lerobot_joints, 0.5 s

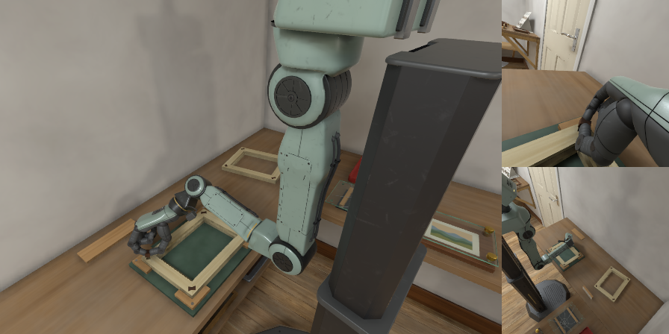R joints -6 -7 110 49 -78 -38, 442 226 43, -13 41 -91, 64 73 24, 0, tips 22 42 129, 25 66 131, 8 53 78, -13 51 69. Torso joints 728. Base. Camera -166 414 720, 57 -62 -54, -73 -68 1
{"j1.pos": -5.7, "j2.pos": -6.9, "j3.pos": 110.0, "j4.pos": 48.6, "j5.pos": -77.5, "j6.pos": -38.2, "grip.pos": 0, "thumb_x.pos": 22.1, "thumb_y.pos": 41.8, "thumb_z.pos": 128.7, "index_x.pos": 25.1, "index_y.pos": 66.3, "index_z.pos": 131.1, "middle_x.pos": 8.2, "middle_y.pos": 53.1, "middle_z.pos": 78.1, "ring_x.pos": -13.5, "ring_y.pos": 50.7, "ring_z.pos": 69.4, "t1.pos": 727.9, "forward.pos": 0.0, "left.pos": 0.0, "turn_left.pos": 0.0}

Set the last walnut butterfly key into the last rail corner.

{"j1.pos": -5.6, "j2.pos": -7.2, "j3.pos": 109.3, "j4.pos": 49.4, "j5.pos": -76.8, "j6.pos": -39.1, "grip.pos": 0, "thumb_x.pos": 23.1, "thumb_y.pos": 45.0, "thumb_z.pos": 126.6, "index_x.pos": 25.7, "index_y.pos": 62.6, "index_z.pos": 129.4, "middle_x.pos": 8.2, "middle_y.pos": 53.0, "middle_z.pos": 78.2, "ring_x.pos": -13.5, "ring_y.pos": 50.3, "ring_z.pos": 69.4, "t1.pos": 727.9, "forward.pos": -0.1, "left.pos": 0.0, "turn_left.pos": 0.0}
